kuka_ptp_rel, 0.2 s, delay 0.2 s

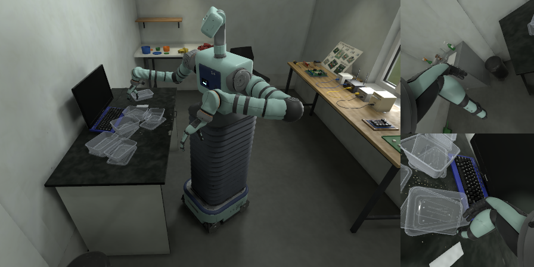R joints -6 47 34 89 83 -96 9, 315 -612 106, -22 1 -97, 97 -11 -22, 26, tips 12 20 104, 17 58 105, 3 59 105. L joints 38 91 -26 134 89 -84 83, 419 300 303, 0 0 -100, -100 0 0, 81, tips 13 10 103, 18 -89 104, 3 -90 105. Torso joints 279. Base. Camera 842 925 881, -49 -66 -57, -80 60 0

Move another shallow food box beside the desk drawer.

R: PTP_REL {A1 2.41, A2 -0.14, A3 -1.66, A4 -0.13, A5 2.26, A6 -2.20, A7 -5.47}
R: GRIP(25.7)
L: PTP_REL {A1 -0.04, A2 -0.04, A3 -0.03, A4 -0.01, A5 -0.07, A6 0.02, A7 -0.01}
